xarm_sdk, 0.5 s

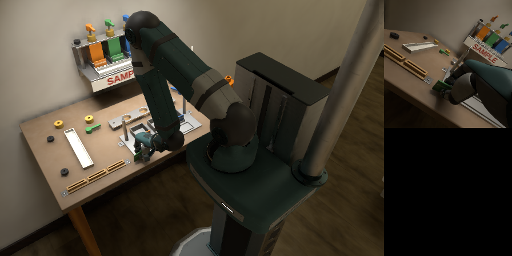R 154 -368 868, 19 -23 -96, -1 -97 23, 1, tips 16 34 122, 21 49 124, 5 52 124. Base. Camera 480 366 1720, -46 -58 -67, -79 61 2
arm.set_servo_cartesian([153.8, -367.8, 867.7, 166.5, -10.7, 2.1])
arm.set_gripper_position(8)
arm.move_thumb(15.7, 34.2, 122.2)
arm.move_index(20.7, 48.6, 123.5)
arm.move_middle(4.6, 51.6, 123.9)
base.move(0.0, 0.0, 0.0)

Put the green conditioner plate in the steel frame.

arm.set_servo_cartesian([188.0, -400.0, 890.9, 169.3, -10.1, 5.5])
arm.set_gripper_position(0)
arm.move_thumb(16.3, 40.3, 121.7)
arm.move_index(20.2, 42.7, 122.5)
arm.move_middle(4.6, 48.2, 124.1)
